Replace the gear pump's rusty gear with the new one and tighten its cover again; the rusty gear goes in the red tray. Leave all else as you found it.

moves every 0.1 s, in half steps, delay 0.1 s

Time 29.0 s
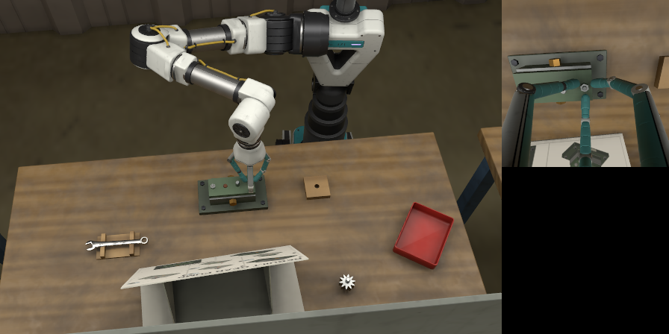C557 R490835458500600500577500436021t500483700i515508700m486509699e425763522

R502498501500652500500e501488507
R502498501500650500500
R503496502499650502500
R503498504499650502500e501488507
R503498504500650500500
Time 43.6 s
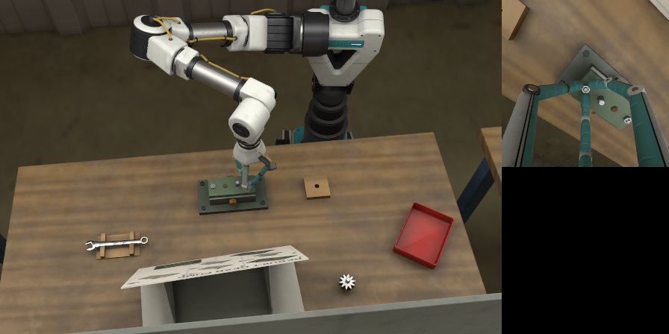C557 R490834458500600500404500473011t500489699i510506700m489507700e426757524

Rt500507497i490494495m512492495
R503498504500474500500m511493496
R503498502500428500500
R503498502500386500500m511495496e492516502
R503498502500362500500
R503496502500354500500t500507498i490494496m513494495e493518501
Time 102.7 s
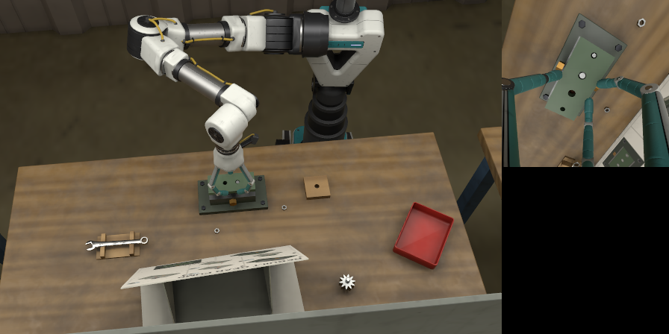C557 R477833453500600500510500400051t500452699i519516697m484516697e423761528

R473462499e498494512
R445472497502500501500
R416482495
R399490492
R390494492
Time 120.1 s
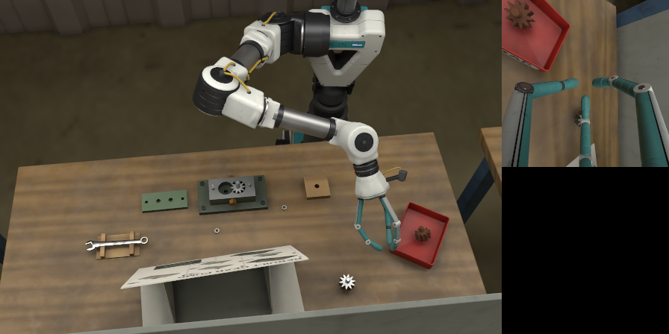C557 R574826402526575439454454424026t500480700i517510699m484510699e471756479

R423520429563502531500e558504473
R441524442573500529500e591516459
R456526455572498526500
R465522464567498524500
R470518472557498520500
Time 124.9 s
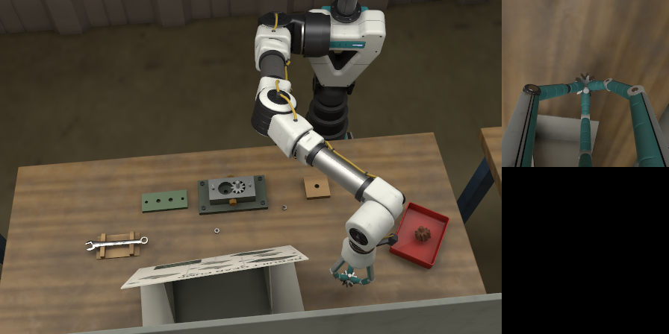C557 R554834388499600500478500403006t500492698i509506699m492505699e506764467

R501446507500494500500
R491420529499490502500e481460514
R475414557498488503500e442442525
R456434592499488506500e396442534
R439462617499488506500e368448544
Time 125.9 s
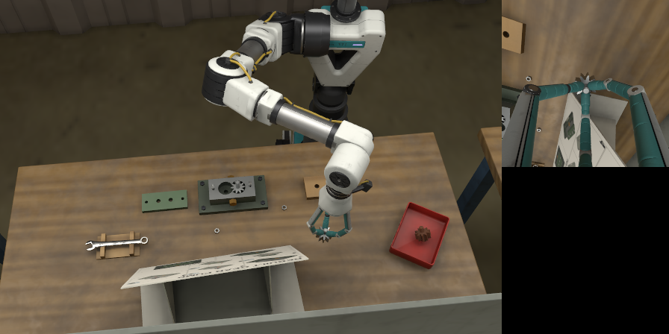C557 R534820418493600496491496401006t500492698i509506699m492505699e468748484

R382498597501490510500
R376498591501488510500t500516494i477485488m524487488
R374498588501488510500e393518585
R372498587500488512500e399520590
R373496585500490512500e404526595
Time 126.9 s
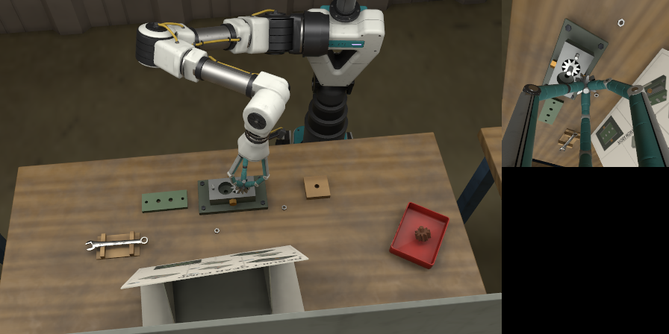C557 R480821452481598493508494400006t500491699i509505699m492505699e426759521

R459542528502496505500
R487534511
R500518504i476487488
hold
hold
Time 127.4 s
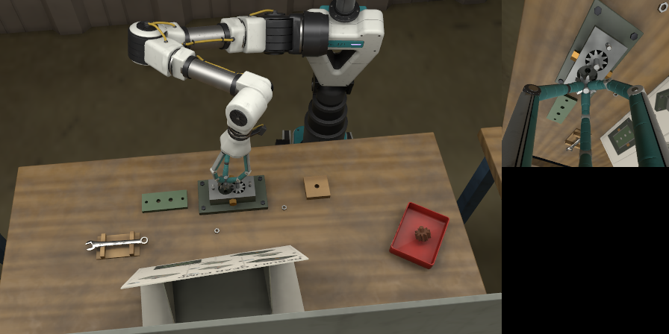C557 R473827457478597493510495401006t500491699i509506699m492505699e423764525

hold
R503498502
R503502502
R502506501499502502500
R502510501
R502510501
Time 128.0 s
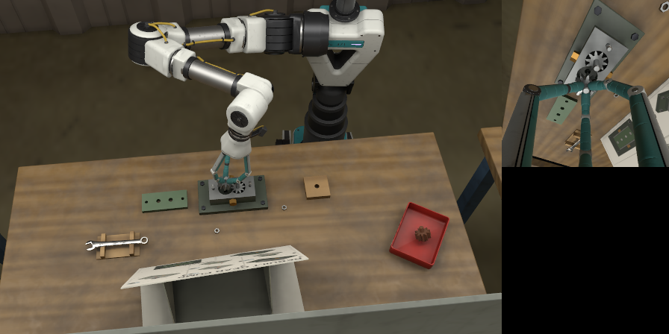C557 R472829457478597493510495401006t500491699i508506699m492505699e423764525

R503510502
R503510502500502500500
R502510501i477485488
R502510501
R503506502
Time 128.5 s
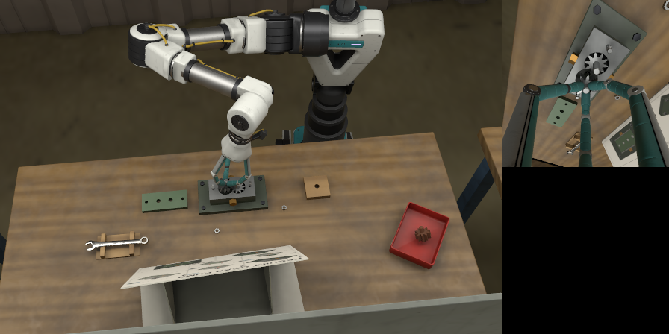C557 R472832457477597493509495400006t500491699i509506699m492505699e423765525

R507504504
R510500503
R511500504
R510498503499500497500
R506498501499500493500
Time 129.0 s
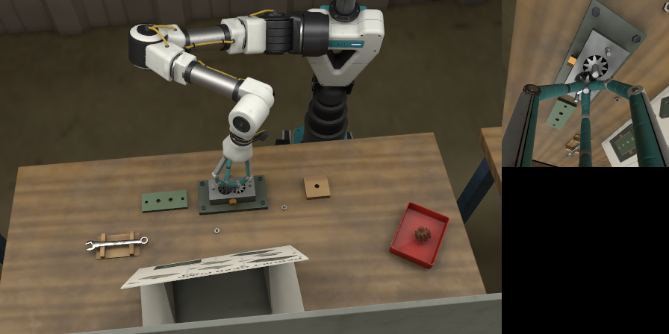C557 R474833457478597493509495400006t500491699i509506699m492505699e423765524

R501498503500500488500
R497500501502500485500
R495502502501500482500
R493502501500500479500
R492502502501500478500
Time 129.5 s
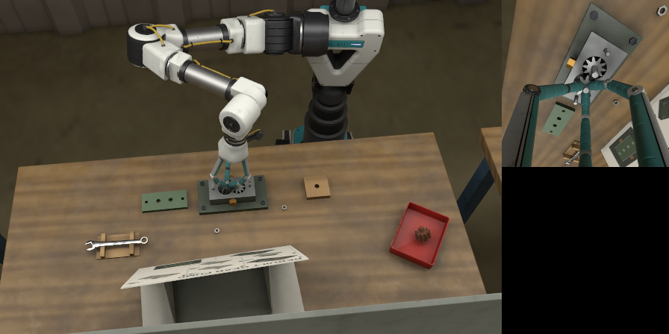C557 R473834457488599494508495400006t500491699i509505699m492505699e420769529

R492502502502500480500
R493504501502500485500
R496506500
R499508502
R499510502
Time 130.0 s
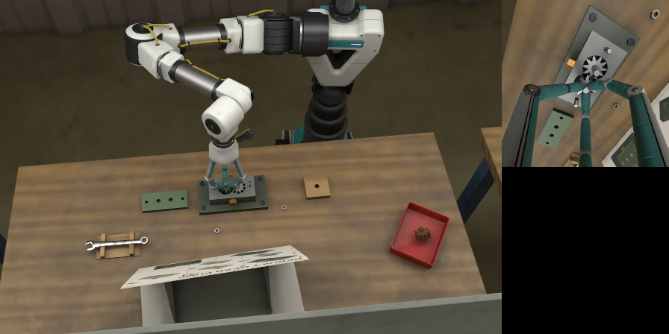C557 R472835457498600495507495400006t500491699i509506699m492505699e418772533

R501512503t500515495i476485487m523486488
R501510503
R503506502
hold
hold
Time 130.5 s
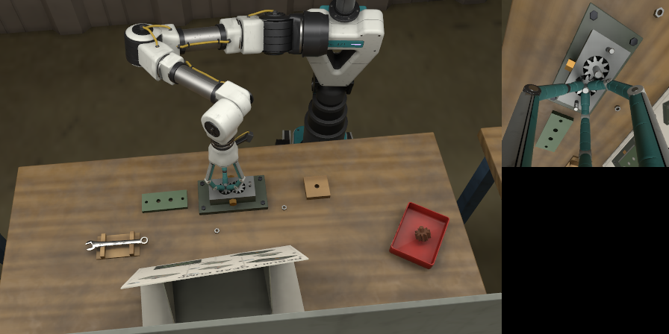C557 R472838457498600495507495400006t500491699i508505699m492504699e418773533

hold
R503498502t500512496i482489492m518490492
Rt500504499i494496498m506497498
Rt500499500i501500500m499500500
Rt500498500i501501500m499500500
R501498503t500498500i501501500m499500500
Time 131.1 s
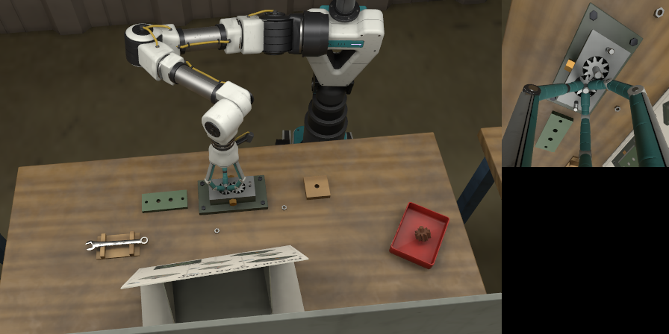C557 R472838457498600495507495400010t500489699i510506699m490506700e418773533

Rt500498500i502501500m499501500
Rt500496500i503501499m498501499
Rm498501499
Rt500497500i501500500
Rt500498500
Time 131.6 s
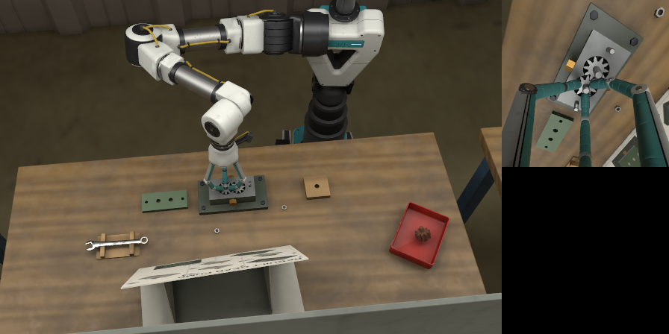C557 R472838457498600495507495400017t500484699i513507699m487507699e418773533

Ri499500500
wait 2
R503476502
R502458501t500496500i504502500m496502500
R500448500t500491501i509505501m491505501
R496452503t500486501i514508501m487508501e501486507
R483456502491498504500t500484500i516509500m485509500
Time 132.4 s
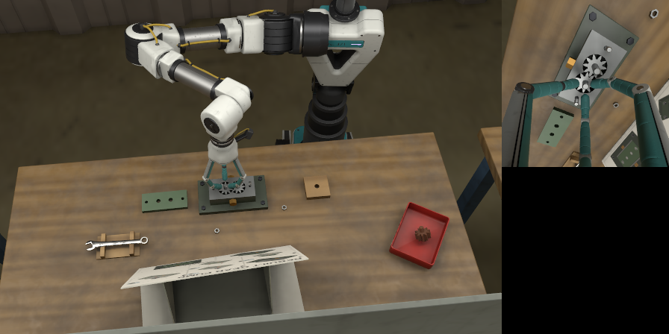C557 R472832457498600495507495400030t500478700i518511699m482510699e418771533

R468456500481498510500t500483500i516509500m484509500
R443454500464498519500t500483500i516509500m484509500
R419454498453500527500t500483500i515509500m484509500
R395466495453500531500t500483500i515509500m485509500
R380478490463500530500
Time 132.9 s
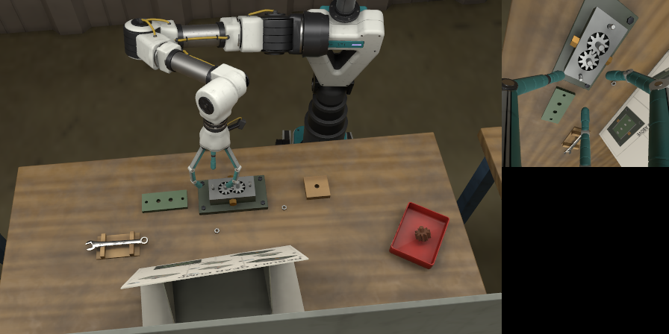C557 R460823454488596475510476403087t500450700i543525699m457525700e414778545

R372496484490500515500i506503500
R370512478517500498500
R382532473542500478500
R402550475557500468500e513460439
R431570480551500469500e513464436
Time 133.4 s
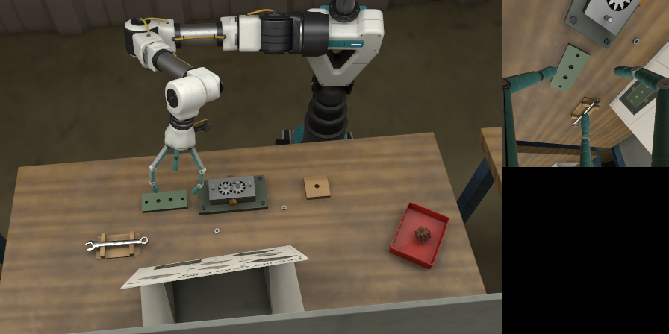C557 R434825450487597479511480403104t500441700i551529699m450529700e414781546

R457580487536500477500e511480451
R477578496518500487500
R490564501
R499540502
hold
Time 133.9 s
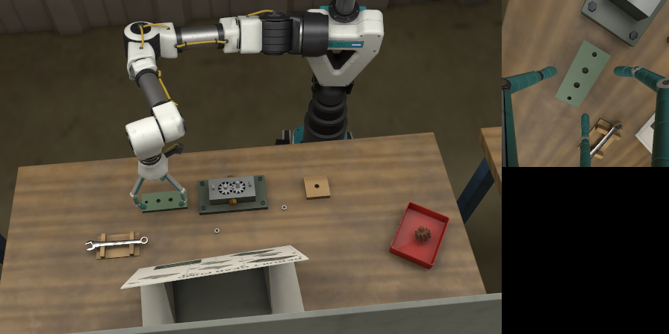C557 R427841449500600500510500400104t500441700i551529699m450529699e415779540

hold
hold
hold
R503512502
R503526502500498500500
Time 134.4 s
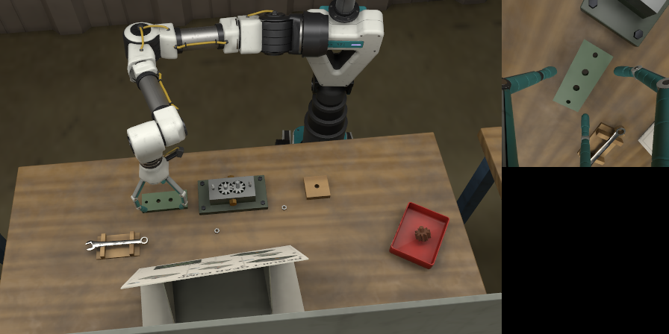C557 R427843449500600500510500400104t500441700i551529699m450529699e415780541

R503538502
R502538501
R502526501
hold
hold
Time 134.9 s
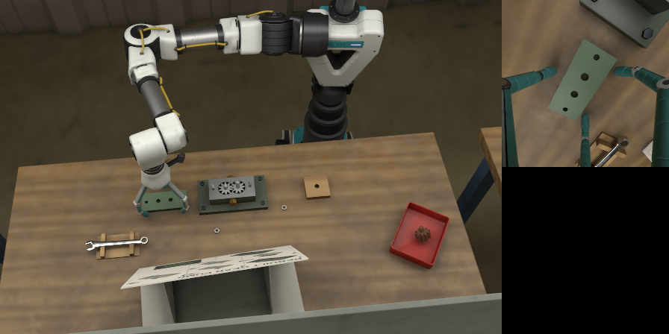C557 R427850449500600500510500401104t500441700i551529699m450529699e415781541

hold
Rt500502500i497499500m502499500
Rt500504500i495497500m504498500
Rt500504500
Rt500504500i496497500m504498500
Rt500505500i496497500m504497500
Ri496498500m504497500
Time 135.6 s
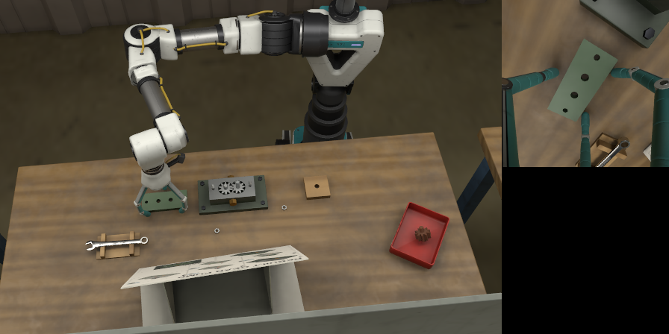C557 R427850449500600500511500401093t500446700i545526699m454527699e415781541

Rt500505500i495498500m504497500
Rt500505500i495498500m505498500
Rt500505500i496497500m505498500
Rt500505500i496497500m504498500
Rt500505500i500499500m504497500
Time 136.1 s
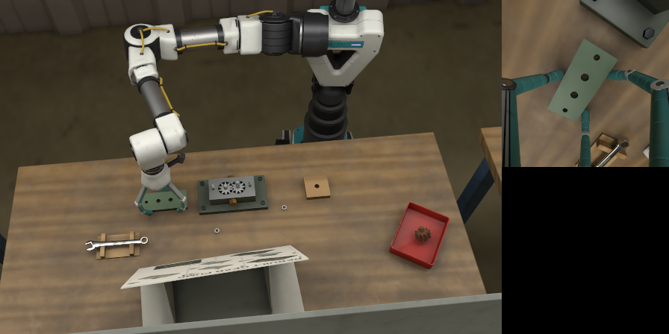C557 R427850449500600500510500401079t500454700i539523700m461524700e415781541

Rt500500499i501500500m504497500
hold
Rm504497500
Rm504496500
Rt500500501
Rm504496500
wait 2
Rt500505499i494496499m506495498
Rt500518497i479487496m521486495
Rt500529494i465479491m534478489
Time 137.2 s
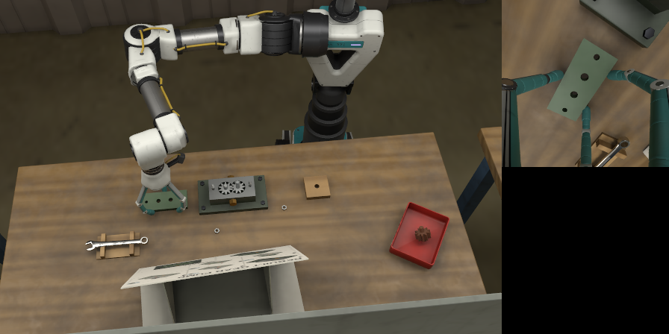C557 R427850449500600500511500401073t500455700i537522699m467522699e415781541

Rt500533492i467477489m534475487
Rt500540490i475475491m527472489
Rt500537491i488475493m515471492
Ri491474495m511470493
Ri492473494m510469492
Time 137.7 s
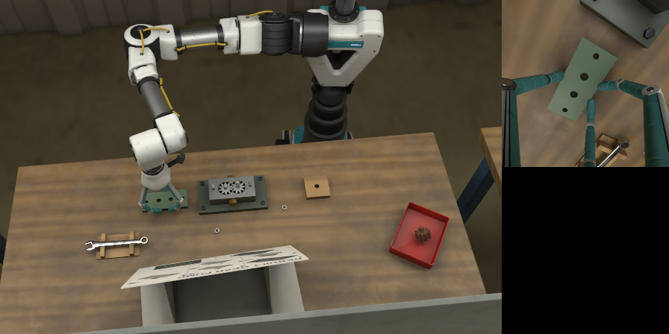C557 R427850449500600500510500401051t500455699i517519696m486520696e415781541

Ri493473494m509468492
Ri493473494m508468492
Ri494473495m506468493
R503492504i496473495m505468493
R503474504i497473495m504468493
R503452502i499473495m503468493
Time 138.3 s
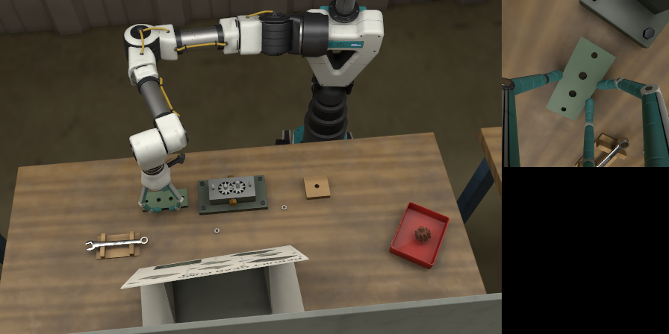C557 R427850449500600500510500401050t500453699i518517697m485517697e415781541

R506424501
R515400502i499473495m503470494
R528390504502500501500e509464484
R545390505
R576412508
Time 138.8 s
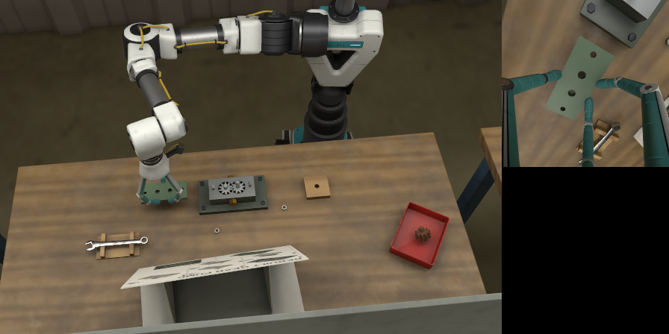C557 R429835449500600499510499401051t500451699i519515697m485516697e416777539

R604440510
R626466508
R637482510e513474468
R641490510e516472463
R642494512e519466462
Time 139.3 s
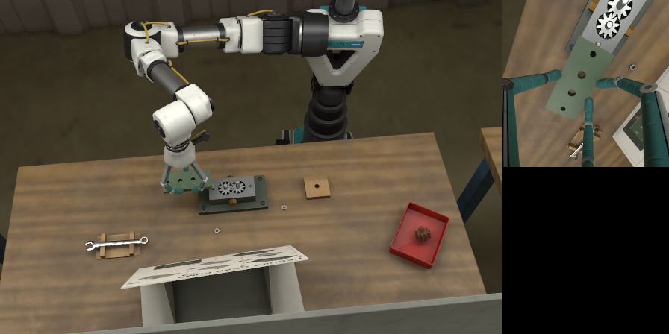C557 R452826450499600500510500401050t500451699i519515697m485516697e418771533

R635496513501502498500e520470461
R619498511e520474461
R585508508e514486471
R552518506e507496483
R523516504
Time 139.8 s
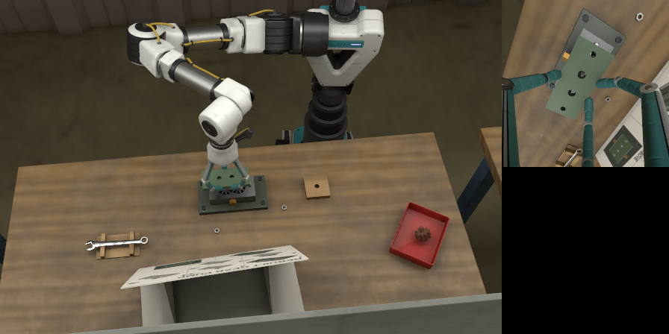C557 R475827452499600500509500400050t500451699i519515697m485516697e422765526

hold
R503498502
hold
hold
hold
R501494503
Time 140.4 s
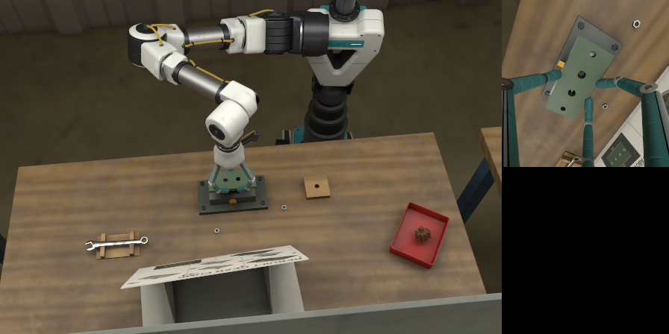C557 R477829452500600500510500400050t500451699i519515697m485516697e422766526

R498496503500504500500
R496498503499506502500
R498502503
R501504503
R503504504
R503504504
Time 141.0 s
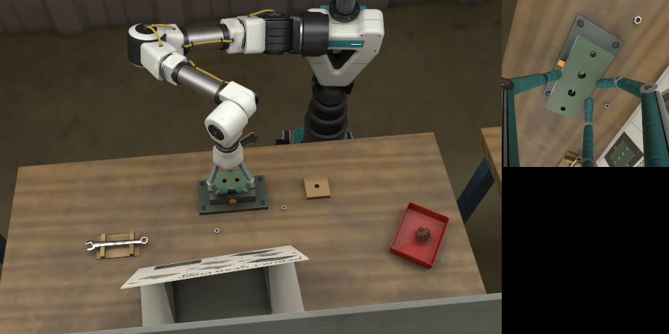C557 R476831452499600499507500400050t500451699i519515697m485516697e422767526

R503504504
R503506502t500542491i499474496
R503504502
R503504502
R503502502
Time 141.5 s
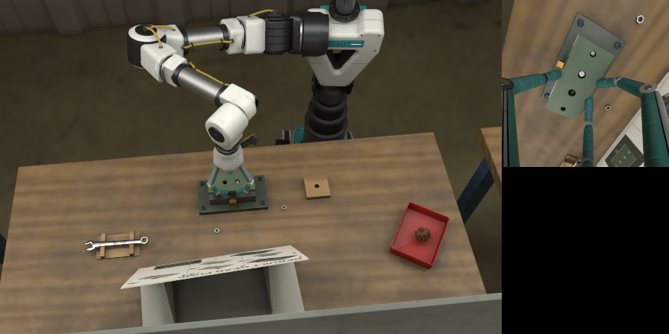C557 R476833453499600500507500400051t500451699i519515698m485516697e422767526

R501502503
hold
hold
hold
R503496504498500499500
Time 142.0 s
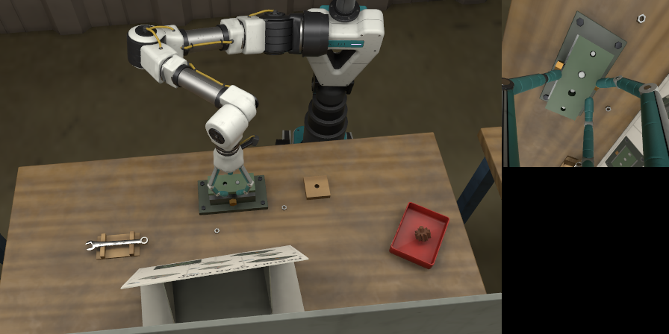C557 R476834453499600499507499400051t500451699i519515698m485516697e421768526

R502496508489500499500
R501496510487500499500
R502498508
R503500506
R503504502503500499500
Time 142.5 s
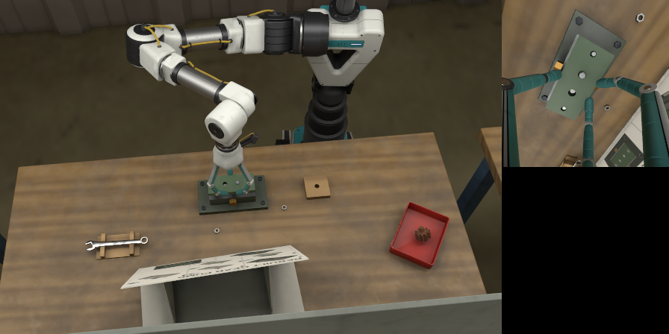C557 R476835453500600494507494400051t500452699i519515698m485516697e420770530

R502504501507500499500
R503502499511500501500
R504502497511500501500
R503502499508500502500
R502502501
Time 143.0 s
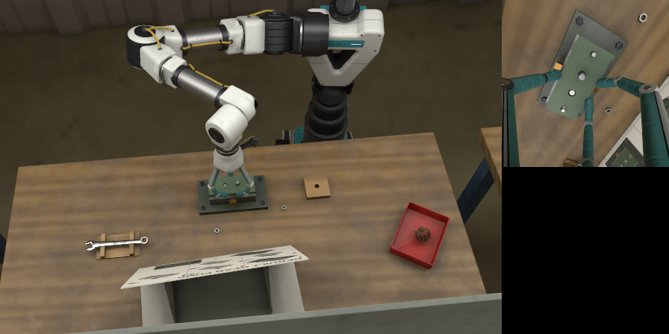C557 R476837453500600498507498400051t500451699i519515698m485516697e421769527

hold
hold
hold
R503498502t500532494i495486496m505482496
Rt500511499i499494499m501494499
Rt500499500i501500500m499500500
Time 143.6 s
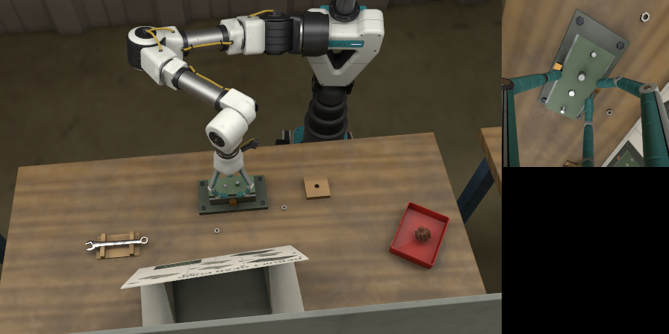C557 R476838453500600499507499400051t500451699i519516697m485516697e421769526

Rt500499500i502500501m498500500
Rt500499500i503500500m498500500
Rt500499500i503500500m497500500
Rt500495500i508503500m492502500
Rt500489500i522509501m477507501
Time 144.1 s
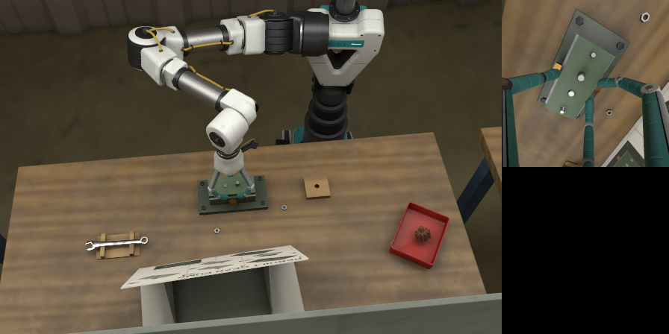C557 R476838453500600500507500400057t500448699i522517698m483518697e421769526

Ri524510501m469510501
Rt500496501i516506501m480507502
Rt500502501i505502501m493502501
Rt500505501
Rt500505500i499499500
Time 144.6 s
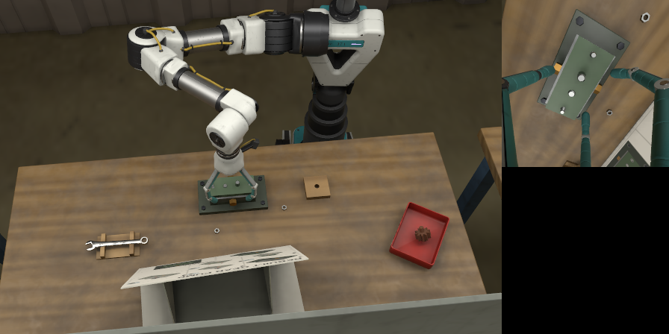C557 R476838453499600500507500400098t500439700i545526699m454527699e421769526

Rt500505500
Rt500504500
Rt500504500
hold
R502484501500498500500t500504499i495497500m505497500
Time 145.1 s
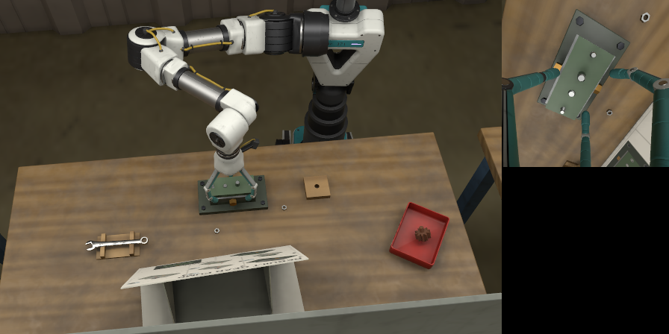C557 R476838453499600500507500400091t500447700i544525699m456526699e421769526

R503462502500494500500t500509500i490494500m510494500
R513446501500472500500t500512500i490494500m510494500e506480497
R529444498500438500500t500499500i490494500m510494500e512474486
R547456494500404500500i490494500m510494500e520472472
R562474491500380500500i490494500m510494500e523478463
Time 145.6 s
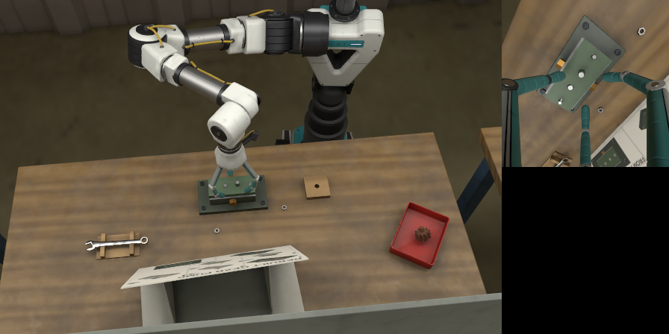C557 R480829452500600500535500406067t500451699i530517699m469518699e423765524

R569488491500368500500i490494500m510494500
R574494491500364500500i490494500m510494500
R574496491500364500500t500501500i499500500m501499500
R574498491500364500500t500511499i492495497m508495497e529492452
R574498491500364500500t500502500i498499500m502499500e532492451
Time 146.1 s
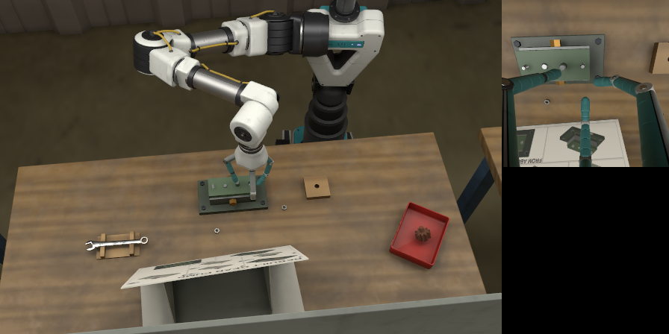C557 R494828450500600500597500474049t500452699i519511699m480511699e429762514

R574498491500362500500t500505501i497498501m503498501e532496451
R574500491500362500500t500507501i499500502m501499502e534504448
R575508489500362500500t500512500e532506451
R568528490500376500500t500512500e528516454
R557558493500396500500t500513500e521530459
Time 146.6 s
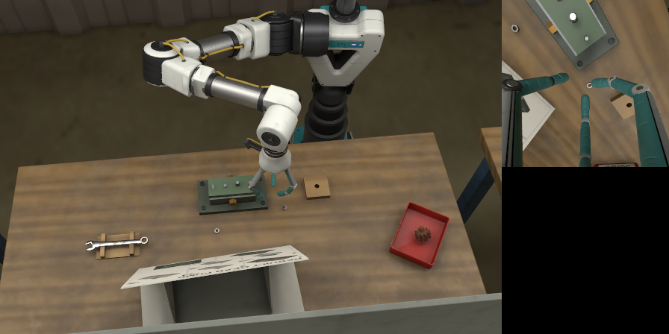C557 R509830447499600500576500565033t500466700i515509700m485509700e437762503

R540576497500426500500t500512500e510540469
R523578499500456500500t500513500e499542481
R511560501t500509497i487493495m513493495e495530493
R505534503498492499500t500502500i500500499m500500499
Rt500501501i503501501m498502501
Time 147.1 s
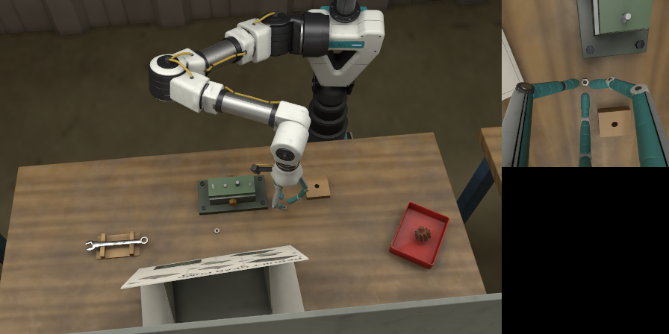C557 R514844447499600500550500587011t500483698i508505697m492504697e439768498

hold
Rt500501500
R502498501m499500500
R502500501
R503510499500504500500
R503522499500508500500
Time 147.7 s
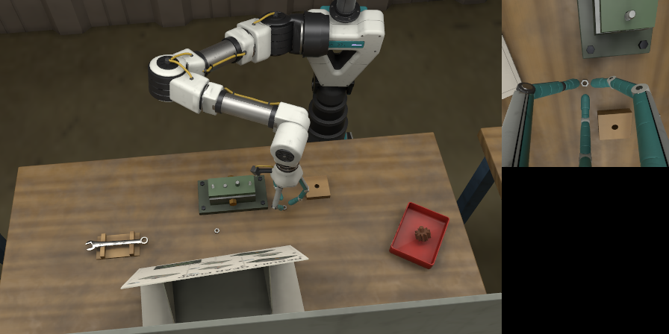C557 R514844447500600500549500587022t500482699i515508700m485509700e438768498

R503532499
R503534502
R503524502500502500500
hold
hold
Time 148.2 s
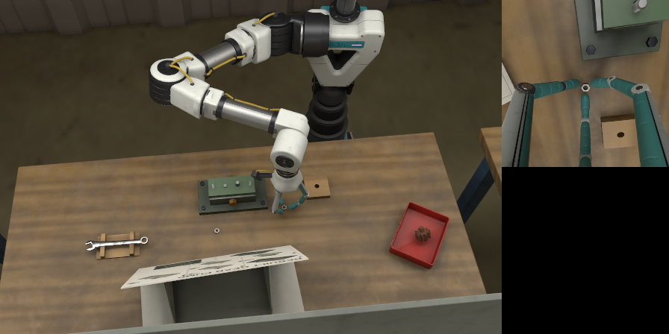C557 R514850446500600500553500585022t500482699i515508700m485509700e438771497

hold
Rt500503500i497499500m503499500
Rt500505500i495498500m505498500
Rt500505500m505497500
Rt500505500i495497500m504497500
Rt500505500i495497500m504497500
